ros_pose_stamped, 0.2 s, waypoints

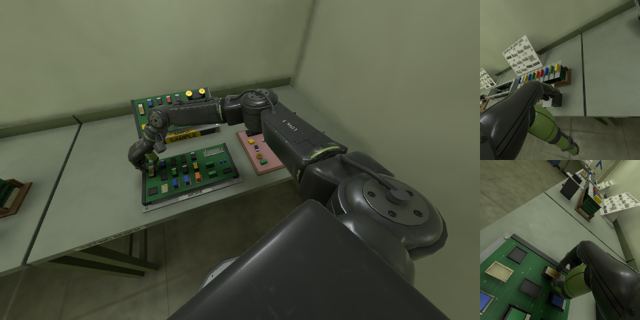R 566 16 39, 1 4 -100, 29 96 4, 6, tips 15 31 124, 16 60 126, 7 45 63, -10 43 56, -22 41 51. L 438 380 262, -1 0 -100, -98 -20 1, 96, tips 15 12 123, 21 -106 124, 4 -106 125, -13 -107 122, -28 -104 102. Base. Head -36 51. Camera 84 -44 523, 51 -38 -77, -59 -80 0
right_pose: {position: {x: 0.5660, y: 0.0158, z: 0.0391}, orientation: {x: -0.146, y: -0.989, z: -0.022, w: 0.000}}
right_gripper: {position: 0.0060}
right_thumb: {thumb_x: 0.0147, thumb_y: 0.0314, thumb_z: 0.1240}
right_index: {index_x: 0.0156, index_y: 0.0595, index_z: 0.1257}
right_middle: {middle_x: 0.0066, middle_y: 0.0452, middle_z: 0.0628}
right_ring: {ring_x: -0.0100, ring_y: 0.0432, ring_z: 0.0558}
right_little: {little_x: -0.0217, little_y: 0.0415, little_z: 0.0510}
left_pose: {position: {x: 0.4377, y: 0.3800, z: 0.2615}, orientation: {x: 0.774, y: -0.633, z: -0.001, w: 0.004}}
left_gripper: {position: 0.0960}
left_thumb: {thumb_x: 0.0150, thumb_y: 0.0120, thumb_z: 0.1231}
left_index: {index_x: 0.0211, index_y: -0.1056, index_z: 0.1242}
left_middle: {middle_x: 0.0040, middle_y: -0.1062, middle_z: 0.1253}
left_ring: {ring_x: -0.0125, ring_y: -0.1069, ring_z: 0.1215}
left_little: {little_x: -0.0281, little_y: -0.1044, little_z: 0.1022}
base: {forward: 0.0000, left: 0.0000, turn_left: 0.000}
head: {pan: -0.637, tilt: 0.884}

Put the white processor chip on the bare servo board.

right_pose: {position: {x: 0.5664, y: 0.0145, z: 0.0470}, orientation: {x: -0.146, y: -0.989, z: -0.022, w: 0.000}}
right_gripper: {position: 0.0093}
right_thumb: {thumb_x: 0.0147, thumb_y: 0.0303, thumb_z: 0.1239}
right_index: {index_x: 0.0152, index_y: 0.0601, index_z: 0.1252}
right_middle: {middle_x: 0.0065, middle_y: 0.0442, middle_z: 0.0682}
right_ring: {ring_x: -0.0100, ring_y: 0.0418, ring_z: 0.0607}
right_little: {little_x: -0.0210, little_y: 0.0404, little_z: 0.0555}
left_pose: {position: {x: 0.4375, y: 0.3802, z: 0.2623}, orientation: {x: 0.774, y: -0.633, z: -0.001, w: 0.003}}
base: {forward: -0.0002, left: -0.0001, turn_left: 0.000}
